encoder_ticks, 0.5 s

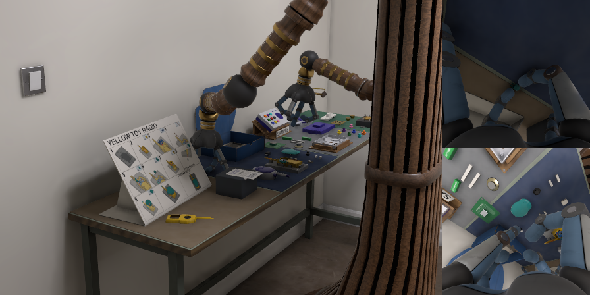R joints -32 -14 43 120 15 -98 -101, 489 -343 139, 20 7 -98, -9 99 5, 14, tips 0 0 179, 35 0 132, 0 34 132, -34 0 132. L joints 25 37 -81 68 31 -83 127, 656 99 7, 2 13 -99, -15 -98 -13, 20, tips 0 20 163, 145 0 159, 0 -20 163, -141 0 162. Torso joints 564. Base. Camera -669 1949 783, 53 -80 -28, -83 -56 -1
1688,1892,2535,3411,2221,930,903,14,0,0,179,35,0,132,0,34,132,-34,0,132,2336,2468,1130,2825,2400,1109,3490,20,0,20,163,145,0,159,0,-20,163,-141,0,162,564,0,0,2048

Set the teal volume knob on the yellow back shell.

1688,1892,2535,3411,2221,930,903,15,0,0,178,35,0,132,0,34,133,-34,0,132,2310,2476,1128,2812,2384,1090,3511,20,0,20,163,146,0,157,0,-20,163,-147,0,156,564,0,0,2048
